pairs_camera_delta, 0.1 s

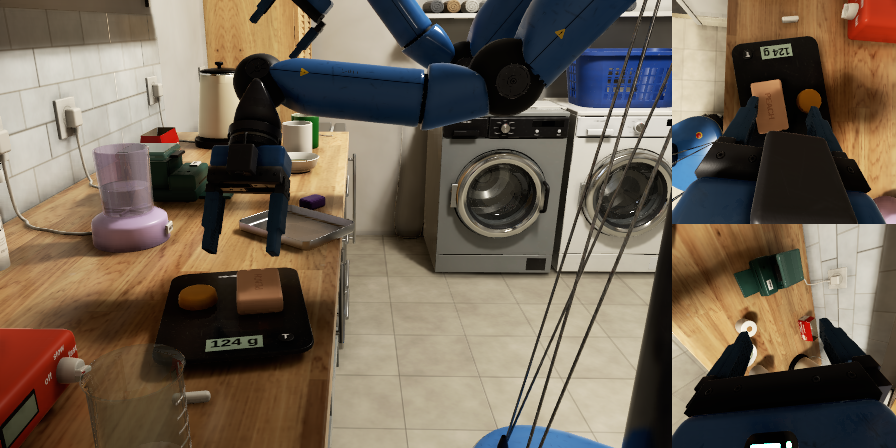R -121 -379 1145, -66 69 29, -74 -67 -11, 94. L -116 24 702, -7 96 -28, -99 -3 16, 70. Camera 338, -1 -94 -33

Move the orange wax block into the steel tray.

R: position x=+0 y=+0 z=+0 | L: position x=+10 y=-3 z=+5 rotation rx=-3.7 ry=-11.2 rz=-3.4 grip=+2
